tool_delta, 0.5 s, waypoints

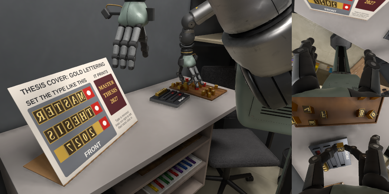R 221 377 1116, 6 100 -3, 76 -6 -65, 14, tips 0 -16 144, 23 84 143, 0 15 146, -23 79 145. L -29 137 619, 0 100 0, 38 0 92, 126, tips 0 76 145, 23 -74 147, 0 -74 147, -23 -74 147. Base. Camera 1316, 0 39 92, 100 -1 0

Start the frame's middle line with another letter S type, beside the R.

R382467503500499497487t500514494i500505496m500479491r500500500 L500500500500500500500 B500500500
